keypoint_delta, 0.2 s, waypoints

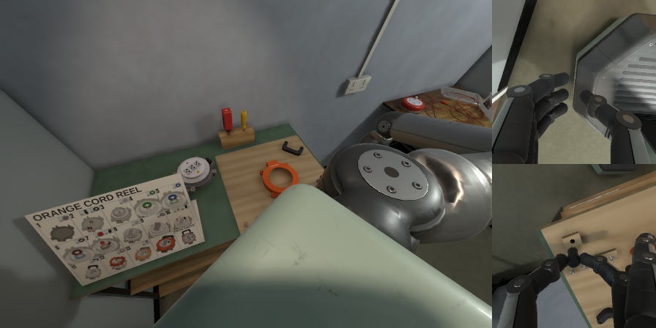R 391 645 402, -7 100 -1, -99 -7 -8, 13, tips 0 -17 145, 23 84 143, 0 14 146, -23 78 145. L -250 1101 -231, 0 100 1, 69 -1 72, 13, tips 0 17 145, 23 -15 147, 0 -15 147, -23 -15 147. Base. Head -46 52. Camera 1537, 0 79 62, 100 0 0

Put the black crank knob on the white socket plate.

R517499490488499500513501503t500509497i500504497m500488495r500500500 L500500500503500503497501496t500500500i500499500m500499500r500499500 B503503514
